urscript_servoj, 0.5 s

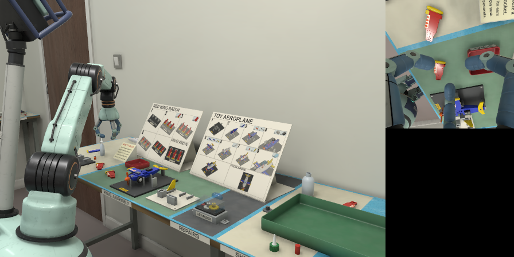R joints -45 33 63 -7 74 92, 430 423 148, 1 4 -100, 70 -72 -2, 48, tips 0 -32 132, 27 16 132, -28 16 132. Torso joints 149. Base. Camera -434 -928 518, 71 67 -21, 68 -73 -2
servoj([-0.7814, 0.5811, 1.0988, -0.1219, 1.2860, 1.6031])
rq_move(169)
set_thumb([0.000, -0.032, 0.132])
set_index([0.027, 0.016, 0.132])
set_middle([-0.028, 0.016, 0.132])
set_torso([0.149])
set_base([0.000, 0.000, 0.0000])

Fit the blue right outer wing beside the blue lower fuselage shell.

servoj([-0.7806, 0.5801, 1.0997, -0.1213, 1.2859, 1.6021])
rq_move(170)
set_index([0.028, 0.016, 0.132])
set_base([0.016, 0.087, 0.0000])
